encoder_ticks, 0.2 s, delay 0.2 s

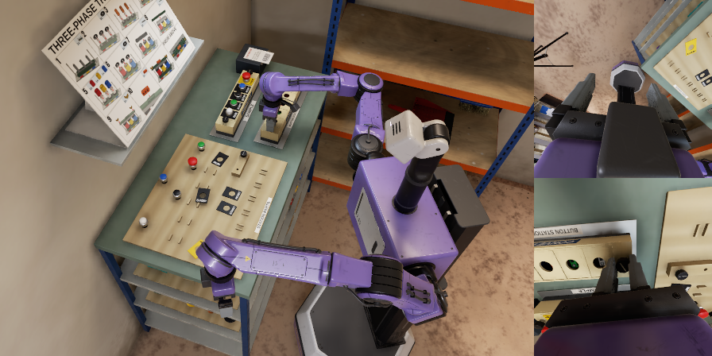R joints 90 115 96 113 -48 -117 60, 304 -564 87, 0 0 -100, 40 92 0, 23. L joints 148 5 24 61 20 -111 54, 564 160 320, 0 0 -100, 0 -100 0, 94. Torso joints 727. Base. Camera 568 611 1397, -13 -58 -81, -98 18 3
3067,3360,3137,3330,1497,719,2732,23,3737,2103,2323,2745,2271,789,2667,94,727,0,0,2048

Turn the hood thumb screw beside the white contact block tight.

2940,3371,3221,3331,1497,796,3379,13,3736,2103,2323,2744,2272,788,2667,94,727,0,0,2048
